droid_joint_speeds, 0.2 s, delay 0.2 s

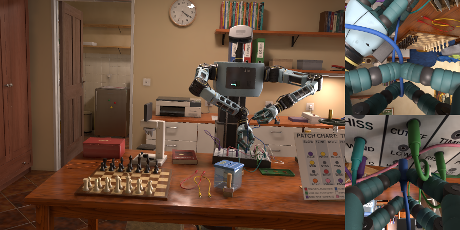R joints 74 20 -117 100 23 -68 17, 499 -34 868, 65 3 -76, -4 100 0, 4, tips 18 -9 131, 19 11 131, -19 6 130, -19 -4 130. L joints 81 50 -105 106 -49 19 29, 481 14 1013, 20 -84 -50, 97 23 0, 0, tips 19 4 109, 19 -7 110, -19 -6 129, -19 7 129. Torso joints 781. Base. Camera 2340 -552 1319, -99 5 -15, 4 100 3

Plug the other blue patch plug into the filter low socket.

[-0.04, -0.02, -0.01, -0.06, -0.04, 0.03, 0.01, 1.00, 0.000, 0.000, 0.000, 0.000, 0.000, 0.000, 0.000, 0.000, 0.000, 0.000, 0.000, 0.000, -0.08, 0.00, 0.03, -0.03, 0.01, 0.00, -0.07, 1.00, 0.000, 0.000, 0.000, 0.000, 0.000, 0.000, 0.000, 0.000, 0.000, 0.000, 0.000, 0.000, 0.000, 0.000, 0.000, 0.00]
